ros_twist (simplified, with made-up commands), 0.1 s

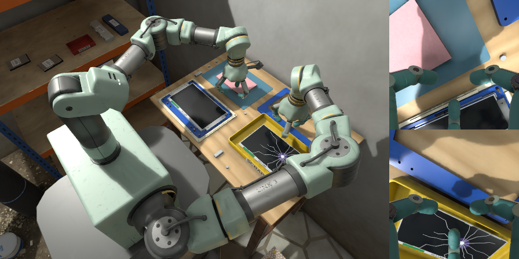R 578 -103 862, 0 4 -100, 0 -100 -4, 48, tips 0 -33 133, 27 16 133, -28 16 133. L 557 143 862, -1 -3 -100, 0 -100 3, 48, tips 0 32 132, 28 -16 132, -28 -16 133. Base. Camera 32 -373 1644, 30 49 -82, 79 -61 -8

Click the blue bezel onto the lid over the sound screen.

right_twist: {linear: {x: 0.164, y: -0.190, z: 0.003}, angular: {x: -0.04, y: 0.00, z: 0.00}}
right_gripper: {position: 0.049}
right_thumb: {thumb_x: 0.000, thumb_y: 0.000, thumb_z: 0.000}
right_index: {index_x: 0.000, index_y: 0.000, index_z: 0.000}
right_middle: {middle_x: 0.000, middle_y: 0.000, middle_z: 0.000}
left_twist: {linear: {x: 0.145, y: -0.185, z: 0.003}, angular: {x: 0.03, y: -0.01, z: -0.01}}
left_gripper: {position: 0.048}
left_thumb: {thumb_x: 0.000, thumb_y: 0.000, thumb_z: 0.000}
left_index: {index_x: 0.000, index_y: 0.000, index_z: 0.000}
left_middle: {middle_x: 0.000, middle_y: 0.000, middle_z: 0.000}
cmd_vel: {linear: {x: 0.000, y: 0.000}, angular: {z: 0.00}}
